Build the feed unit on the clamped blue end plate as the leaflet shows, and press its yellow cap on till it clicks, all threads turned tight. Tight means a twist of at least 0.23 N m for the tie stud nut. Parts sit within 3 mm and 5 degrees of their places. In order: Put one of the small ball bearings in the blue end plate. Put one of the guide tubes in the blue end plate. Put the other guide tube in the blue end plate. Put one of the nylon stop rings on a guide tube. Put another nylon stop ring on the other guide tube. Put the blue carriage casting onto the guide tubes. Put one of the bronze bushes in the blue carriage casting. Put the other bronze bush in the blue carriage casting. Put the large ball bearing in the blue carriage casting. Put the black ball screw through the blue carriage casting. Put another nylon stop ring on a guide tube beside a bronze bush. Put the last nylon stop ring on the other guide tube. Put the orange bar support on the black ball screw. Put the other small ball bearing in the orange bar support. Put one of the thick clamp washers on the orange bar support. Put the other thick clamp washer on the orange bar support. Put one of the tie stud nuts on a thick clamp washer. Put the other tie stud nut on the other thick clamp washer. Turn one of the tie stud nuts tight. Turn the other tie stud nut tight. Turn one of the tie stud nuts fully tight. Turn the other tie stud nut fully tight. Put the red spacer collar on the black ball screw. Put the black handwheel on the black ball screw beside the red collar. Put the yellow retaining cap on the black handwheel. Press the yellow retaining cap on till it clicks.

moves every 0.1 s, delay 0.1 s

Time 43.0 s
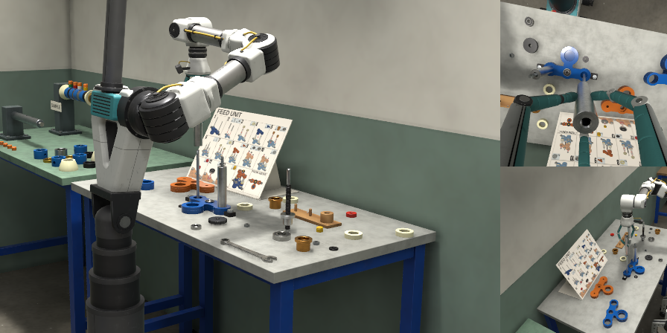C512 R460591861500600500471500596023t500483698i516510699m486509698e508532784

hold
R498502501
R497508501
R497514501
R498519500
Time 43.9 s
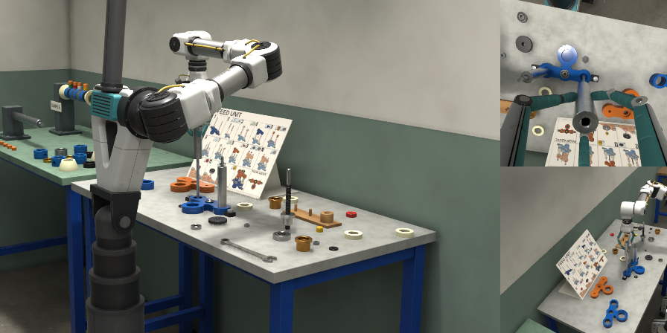C512 R460602862500600500471500596023t500483698i516510699m486510698e510538785

R498550499i465482483m533481484e508523501
R498550499
R498548499
R498544500
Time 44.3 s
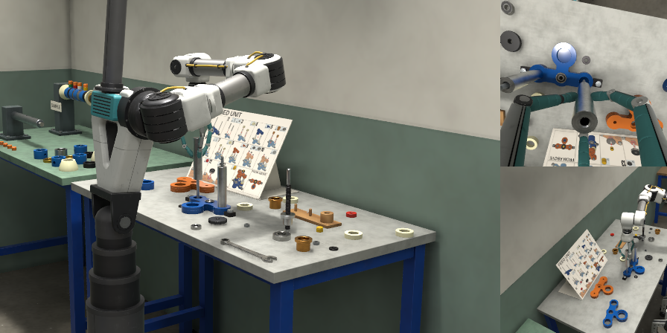C512 R460622861500600500471500596023t500483698i515511699m485509699e512546786

R498535499
R498526499
R498517499i467481483m534483483
R498513500
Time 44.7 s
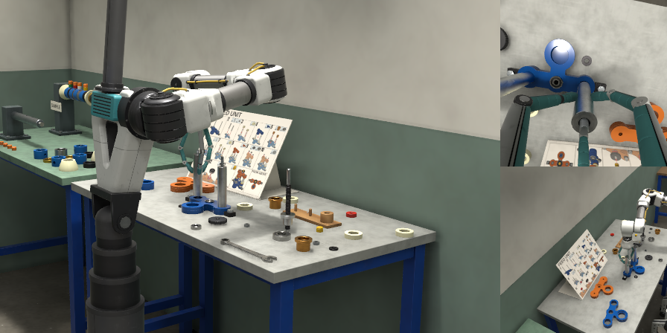C512 R460634861500600500471500596023t500483698i515511699m485509699e514554787

R498507500
hold
hold
hold
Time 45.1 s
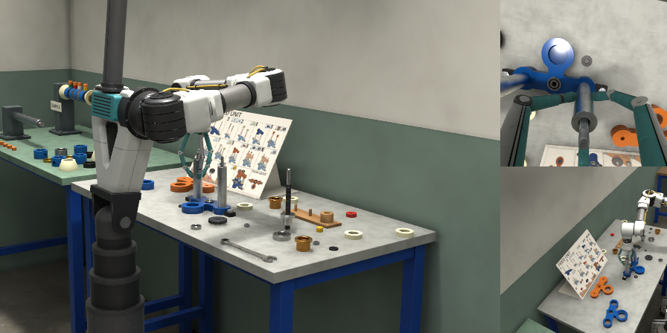C512 R460638861500600500471500596023t500483698i515510698m485509698e514556788

R498499499t500517495i475485489m526487489
R498500499t500506498i491495497m509495497
R498499499t500499500i500501500m499500500
R499496500t500499500i501501500m499501500
R499486500t500499500i502501500m499501500
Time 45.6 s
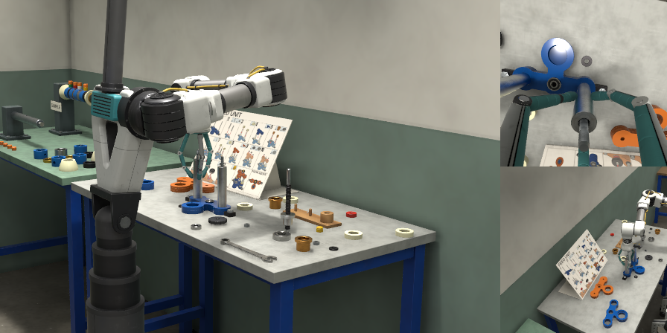C512 R460638861500600500471500596025t500481698i516511699m483510699e514556788

R499473500t500498500i502501500m500501500e499483497
R500455499t500494500i505502500m495503500
R502441498t500487500i510505500m490506500
R509435494t500483501i514507501m486508501
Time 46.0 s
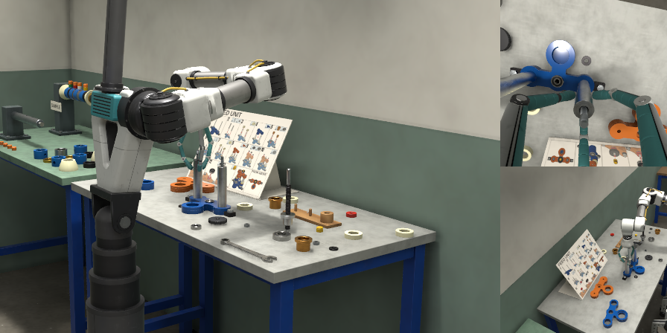C512 R460628861500600500471500596036t500476698i521513699m479512699e513552787

R518437490i511506501m489506500
R529449484i507503500
R537465480e520484470
R546486475
